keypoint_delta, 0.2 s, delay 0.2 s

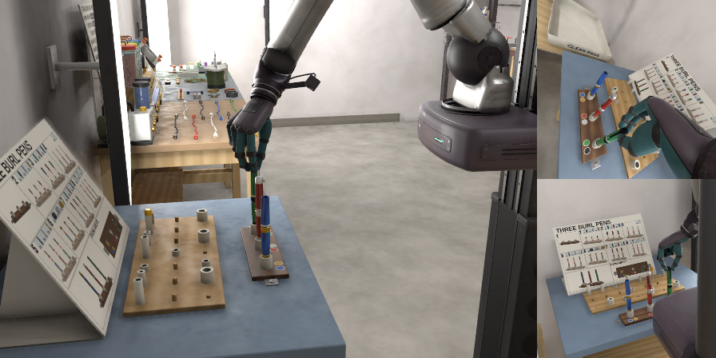R -35 349 1124, -3 100 -4, -54 -5 -84, 7, tips 16 35 124, 24 57 125, 6 56 125, -10 42 58, -22 41 53. Base. Camera 514, 0 32 95, 100 1 0

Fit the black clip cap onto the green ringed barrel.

R503511501496499495503499506t503522491i498489496m499489494r500501498l500500499 B500500500
